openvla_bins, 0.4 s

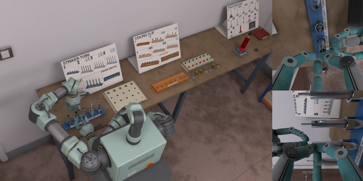R -364 170 1842, -52 -70 48, -52 71 47, 0, tips 0 -9 146, 6 3 147, -8 4 146. L -394 115 1830, -11 62 78, 80 52 -30, 10, tips 0 13 146, 11 -6 146, -11 -6 147. Base. Camera 1687, 11 -62 -78

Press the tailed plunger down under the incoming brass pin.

127 127 129 128 128 128 0 128 128 128 128 128 128 128 128 128 128 128 128 128 128 128 18 128 128 128 128 128 128 128 128 128 128 128 128
